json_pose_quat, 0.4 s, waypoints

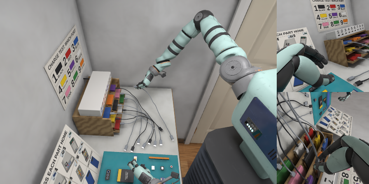R 367 -530 179, 68 -31 -67, 43 90 2, 1, tips 12 29 105, 13 49 106, 6 37 55. L 450 -99 142, 3 -72 -69, -78 42 -47, 26, tips 13 -20 104, 18 -58 105, 4 -58 105. Base. Camera 509 192 875, -14 -69 -71, -98 19 0
{"right": {"position": [0.367, -0.530, 0.179], "rotation": [0.400, 0.205, 0.890, -0.080], "gripper": 0.001, "thumb": [0.012, 0.029, 0.105], "index": [0.013, 0.049, 0.106], "middle": [0.006, 0.037, 0.055]}, "left": {"position": [0.450, -0.099, 0.142], "rotation": [0.158, 0.400, -0.829, 0.358], "gripper": 0.026, "thumb": [0.013, -0.020, 0.104], "index": [0.018, -0.058, 0.105], "middle": [0.004, -0.058, 0.105]}, "base": [0.000, 0.000, 0.000]}

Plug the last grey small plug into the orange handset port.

{"right": {"position": [0.420, -0.505, 0.171], "rotation": [0.401, 0.124, 0.907, -0.034], "gripper": 0.000, "thumb": [0.014, 0.036, 0.103], "index": [0.014, 0.043, 0.104], "middle": [0.006, 0.037, 0.056]}, "left": {"index": [0.018, -0.059, 0.105]}}
